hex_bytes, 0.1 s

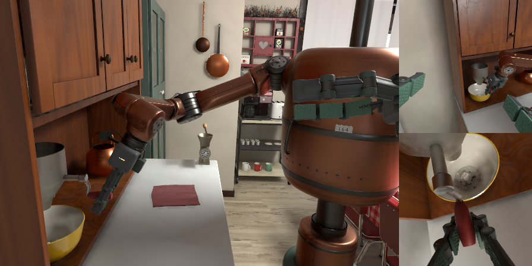R -257 385 693, -47 87 -12, 1 14 99, 21. L 138 60 410, -94 13 30, 33 33 88, 138. Camera 568, 1 25 97, 100 -3 0

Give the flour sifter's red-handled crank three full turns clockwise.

7FC7F97E9800800800C308008007FF800800800000
